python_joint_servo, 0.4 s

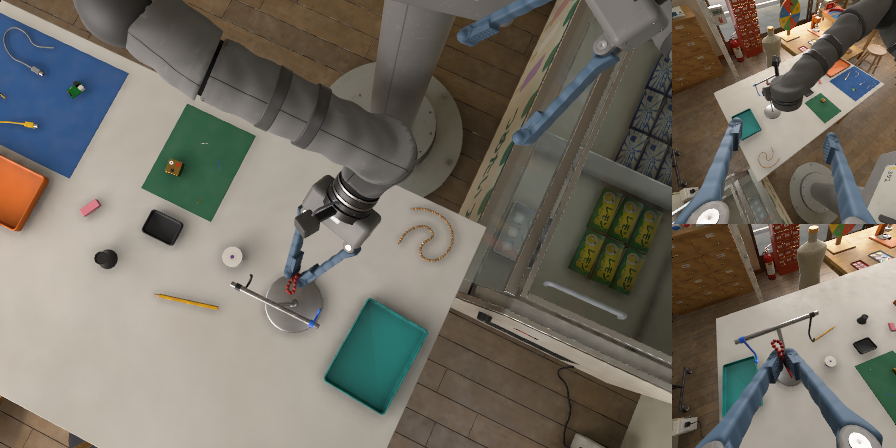R joints 116 15 -114 109 -148 107 85, 595 -76 301, 67 -31 -67, -41 -91 1, 4. L joints 97 44 -30 138 -117 122 0, 337 107 533, 52 -53 -67, -79 -60 -13, 124. Camera 614 0 1108, -13 -5 -99, -26 97 -2
right.servo_j([2.032, 0.258, -1.984, 1.902, -2.581, 1.868, 1.479])
right.gripper.move(0.004)
left.servo_j([1.693, 0.773, -0.525, 2.400, -2.042, 2.128, 0.005])
left.gripper.move(0.124)

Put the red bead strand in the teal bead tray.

right.servo_j([1.941, 0.094, -1.986, 1.744, -2.594, 1.652, 1.467])
right.gripper.move(0.000)
left.servo_j([1.692, 0.773, -0.525, 2.400, -2.042, 2.127, 0.005])
